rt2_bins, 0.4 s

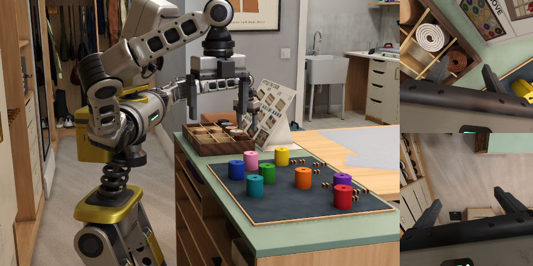R 378 -413 391, 0 0 -100, 81 59 0, 110. L 349 619 111, 4 7 -100, 85 -52 0, 70. Base. Camera 532 -1431 602, -18 95 -24, 98 19 -1

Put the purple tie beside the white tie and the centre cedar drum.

0 128 128 128 128 128 128 0 174 67 128 142 120 98 94 128 128 128
